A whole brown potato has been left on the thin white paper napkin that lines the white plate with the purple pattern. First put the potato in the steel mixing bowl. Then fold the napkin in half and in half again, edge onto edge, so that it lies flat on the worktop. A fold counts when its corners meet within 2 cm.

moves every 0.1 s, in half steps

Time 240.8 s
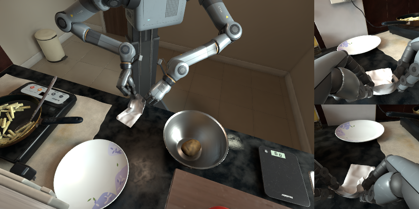C551 R482657391552581472434518427000t515540625i524553626m506544566r487542559e395604464 L498655382452587507538514592000t514459624i524447626m506455566r487458559e600599455

R494496485524514486500e538542552 L490496480519506496500
R494496485521514488500e588580608 L491496485517504497500
R489498490518514491500e619584618 L493496488515502498500
R489498490518512491500e606564572 L493496484513498495500
R488502484517512490500e561540517 L488500477513492490500
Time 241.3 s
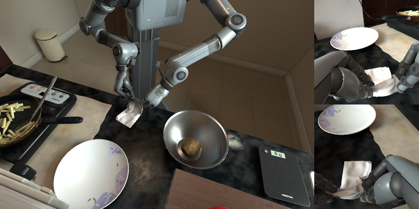C551 R480656388559579481429539441000t515540625i524553626m506544566r487542559e415619484 L495654378455587521540498592000t514459624i524447626m506455566r487458559e595585443

R486506476517512490500e529528485 L482502474514488489500
R483506475519510489500 L481504472516486488500
R485504479519510489500 L485506474514486489500
R489504481516510493500 L487506478513486490500
R493506484515510494500 L489506481511488491500
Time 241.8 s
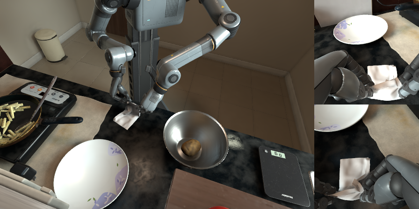C551 R476657382565575488429555456000t515540625i524553626m506544566r487542559e421626478 L491655371461588528528482594000t514459624i524447626m506455566r487458559e584582436

R493508484514508492500 L490508483511490491500
R494506490509504495500 L493506488
hold
hold
L504498502500500500500
